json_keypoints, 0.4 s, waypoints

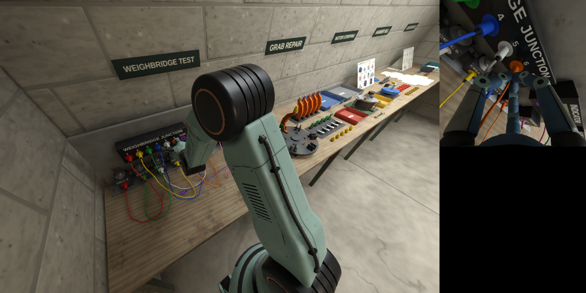R 616 64 1059, 93 -2 -37, 16 -87 46, 2, tips 0 -10 147, 5 3 145, -9 7 147. Base. Camera 39 167 1567, 62 -38 -69, -52 -85 0
{"arm": {"points": [504.1, 66.6, 1103.2, 613.7, 73.7, 1053.6, 617.3, 54.3, 1063.7], "thumb": [0.0, -9.5, 146.8], "index": [5.3, 3.0, 145.0], "middle": [-9.2, 7.1, 146.8]}, "base": [0.0, 0.0, 0.000]}

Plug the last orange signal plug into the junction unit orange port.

{"arm": {"points": [504.7, 65.6, 1089.0, 619.5, 72.0, 1053.3, 621.7, 54.6, 1062.9], "thumb": [0.0, -2.5, 143.7], "index": [0.3, 0.0, 142.5], "middle": [-1.6, 0.6, 142.3]}, "base": [0.1, 0.0, 0.000]}
